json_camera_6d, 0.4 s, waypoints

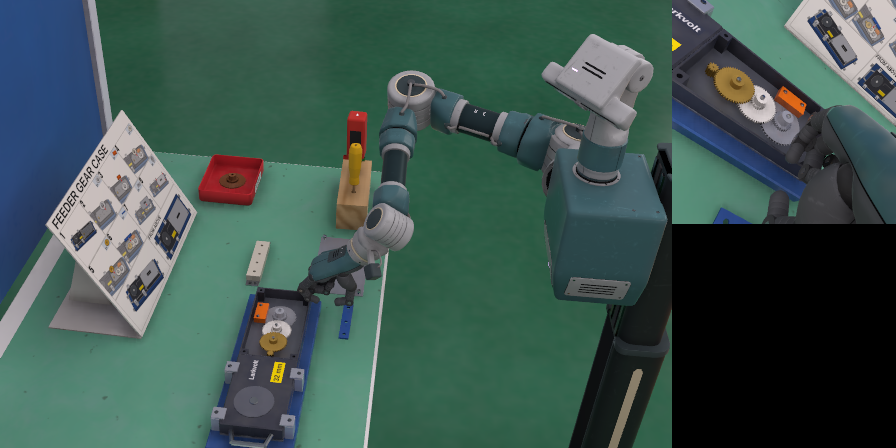R -17 158 1722, -5 79 61, -99 -11 7, 16, tips 17 26 106, 17 69 108, 6 44 74, -10 40 66, -22 39 60. Base. Camera 1236, 3 -80 -60
{"arm": {"position": [-0.017, 0.158, 1.722], "rotation": [-0.119, 0.597, -0.793, -0.992, -0.108, 0.068], "gripper": 0.016, "thumb": [0.017, 0.026, 0.106], "index": [0.017, 0.069, 0.108], "middle": [0.006, 0.044, 0.074], "ring": [-0.010, 0.040, 0.066], "little": [-0.022, 0.039, 0.060]}, "base": [0.000, 0.000, 0.000]}

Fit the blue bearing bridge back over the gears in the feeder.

{"arm": {"position": [0.020, 0.168, 1.761], "rotation": [-0.119, 0.596, -0.794, -0.992, -0.099, 0.075], "gripper": 0.016, "thumb": [0.017, 0.025, 0.106], "index": [0.017, 0.069, 0.108], "middle": [0.006, 0.044, 0.075], "ring": [-0.010, 0.040, 0.065], "little": [-0.021, 0.039, 0.060]}, "base": [0.000, 0.000, 0.000]}
